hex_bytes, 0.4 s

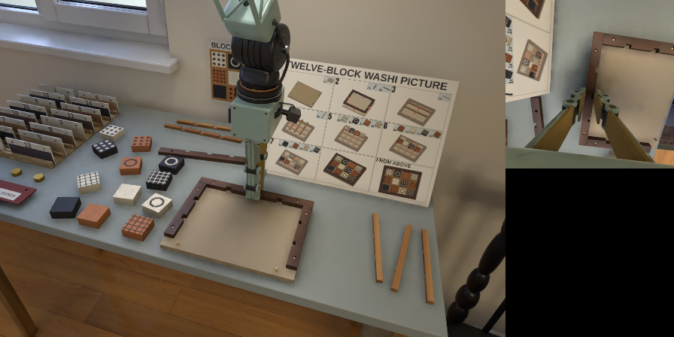R 22 573 684, 0 100 -1, -30 -1 -96, 21. Camera 614, 2 60 80, 100 -3 0

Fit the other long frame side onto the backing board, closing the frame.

7FD8027E5800800800CBD
